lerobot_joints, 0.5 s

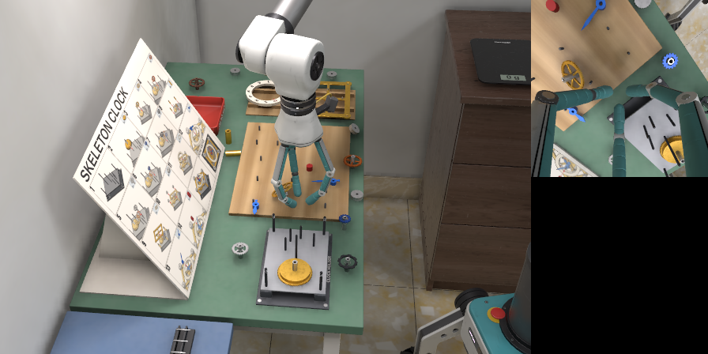R joints 104 25 -112 81 -77 74 139, 574 -38 60, -3 2 -100, -7 100 2, 20, tips 0 -17 200, 14 8 200, -15 8 200. Torso joints 308. Base. Camera 770 931 946, -10 -76 -65, -99 15 -2
{"j1.pos": 103.7, "j2.pos": 24.8, "j3.pos": -112.5, "j4.pos": 81.5, "j5.pos": -76.6, "j6.pos": 73.6, "j7.pos": 138.7, "grip.pos": 12, "thumb_x.pos": 0.0, "thumb_y.pos": -16.7, "thumb_z.pos": 199.7, "index_x.pos": 14.4, "index_y.pos": 8.1, "index_z.pos": 199.7, "middle_x.pos": -14.7, "middle_y.pos": 7.8, "middle_z.pos": 200.1, "t1.pos": 308.4, "forward.pos": 0.0, "left.pos": 0.0, "turn_left.pos": 0.0}

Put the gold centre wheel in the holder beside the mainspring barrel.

{"j1.pos": 92.6, "j2.pos": 28.8, "j3.pos": -105.6, "j4.pos": 52.0, "j5.pos": -54.5, "j6.pos": 90.5, "j7.pos": 107.1, "grip.pos": 12, "thumb_x.pos": 0.0, "thumb_y.pos": -16.7, "thumb_z.pos": 199.7, "index_x.pos": 14.4, "index_y.pos": 8.2, "index_z.pos": 199.6, "middle_x.pos": -14.3, "middle_y.pos": 7.8, "middle_z.pos": 200.1, "t1.pos": 308.3, "forward.pos": 0.0, "left.pos": 0.0, "turn_left.pos": 0.0}
